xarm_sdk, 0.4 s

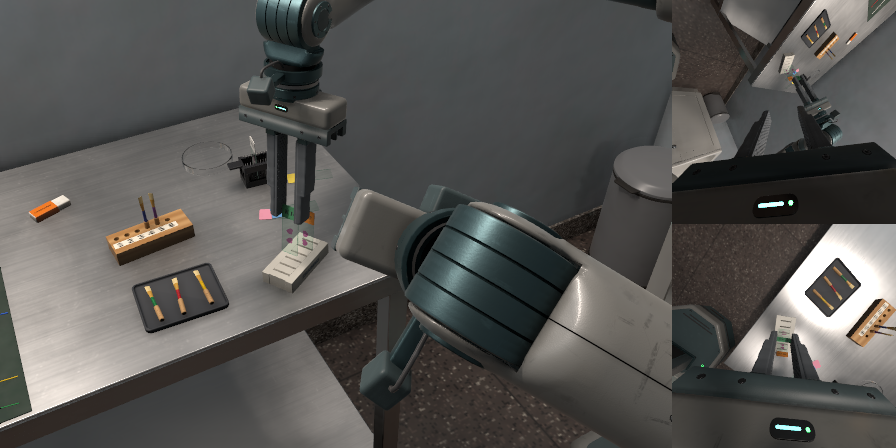R 616 -457 115, 13 8 -99, 52 -85 0, 25. L 632 -186 283, -27 -79 -55, 75 -53 39, 50. Camera 889 207 678, -35 -69 -64, -88 47 -2
right.set_servo_cartesian([616.0, -457.3, 114.7, -179.8, -8.6, 31.6])
right.set_gripper_position(169)
left.set_servo_cartesian([632.2, -185.6, 283.1, 144.6, 47.4, 27.1])
left.set_gripper_position(335)

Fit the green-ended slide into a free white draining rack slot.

right.set_servo_cartesian([618.0, -457.1, 99.1, -180.0, -8.7, 31.6])
right.set_gripper_position(154)
left.set_servo_cartesian([632.1, -185.7, 283.0, 144.6, 47.5, 27.1])
